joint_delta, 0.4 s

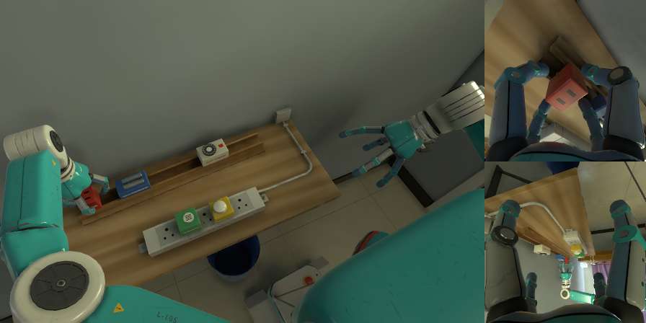R joints 65 50 -23 144 90 -90 -14, 315 -100 987, 22 57 -79, -45 78 43, 126, tips 0 -73 123, 72 0 123, 0 72 123, -72 0 123. L joints 102 73 -108 61 -63 80 2, 551 512 905, 1 0 -100, 100 0 1, 57, tips 0 35 123, 35 0 123, 0 -35 123, -35 0 123. Torso joints 327. Base. Camera 129 325 1551, 46 -26 -85, -45 -89 2

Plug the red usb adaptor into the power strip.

Rm500500500 L500500500500500500500470t500484500i485500500m500515500r515500500 B500500500
